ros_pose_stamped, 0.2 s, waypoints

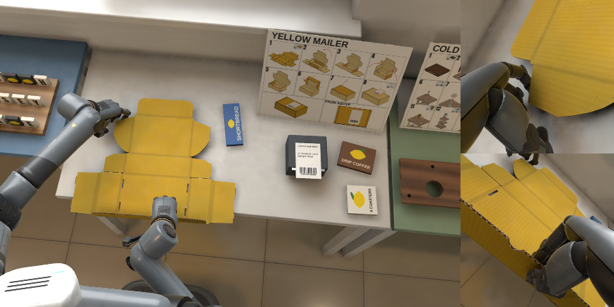R 371 -26 45, 0 1 -100, 99 13 0, 0, tips 17 35 122, 24 49 124, 6 48 124, -13 47 120. L 661 194 6, -14 10 -98, -82 55 17, 28, tips 17 -16 108, 27 -77 109, 6 -44 75, -13 -40 67. Base. Camera 88 -239 1298, 37 3 -93, 10 -99 1
right_pose: {position: {x: 0.3707, y: -0.0256, z: 0.0452}, orientation: {x: -0.661, y: -0.750, z: -0.005, w: 0.003}}
right_gripper: {position: 0.0000}
right_thumb: {thumb_x: 0.0169, thumb_y: 0.0351, thumb_z: 0.1222}
right_index: {index_x: 0.0236, index_y: 0.0488, index_z: 0.1244}
right_middle: {middle_x: 0.0056, middle_y: 0.0478, middle_z: 0.1242}
right_ring: {ring_x: -0.0126, ring_y: 0.0468, ring_z: 0.1204}
left_pose: {position: {x: 0.6613, y: 0.1941, z: 0.0059}, orientation: {x: 0.469, y: -0.879, z: -0.078, w: 0.038}}
left_gripper: {position: 0.0280}
left_thumb: {thumb_x: 0.0170, thumb_y: -0.0159, thumb_z: 0.1076}
left_index: {index_x: 0.0267, index_y: -0.0769, index_z: 0.1090}
left_middle: {middle_x: 0.0056, middle_y: -0.0440, middle_z: 0.0747}
left_ring: {ring_x: -0.0131, ring_y: -0.0403, ring_z: 0.0667}
base: {forward: 0.0000, left: 0.0000, turn_left: 0.000}

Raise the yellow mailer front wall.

right_pose: {position: {x: 0.3707, y: -0.0258, z: 0.0439}, orientation: {x: -0.661, y: -0.750, z: -0.006, w: 0.004}}
right_thumb: {thumb_x: 0.0179, thumb_y: 0.0461, thumb_z: 0.1192}
right_index: {index_x: 0.0226, index_y: 0.0408, index_z: 0.1213}
right_middle: {middle_x: 0.0056, middle_y: 0.0438, middle_z: 0.1222}
right_ring: {ring_x: -0.0126, ring_y: 0.0458, ring_z: 0.1204}
left_pose: {position: {x: 0.6614, y: 0.1940, z: 0.0056}, orientation: {x: 0.464, y: -0.882, z: -0.078, w: 0.037}}
left_gripper: {position: 0.0286}
left_thumb: {thumb_x: 0.0168, thumb_y: -0.0156, thumb_z: 0.1076}
left_index: {index_x: 0.0263, index_y: -0.0769, index_z: 0.1089}
left_middle: {middle_x: 0.0056, middle_y: -0.0439, middle_z: 0.0748}
left_ring: {ring_x: -0.0131, ring_y: -0.0405, ring_z: 0.0658}
base: {forward: 0.0000, left: 0.0000, turn_left: -0.001}
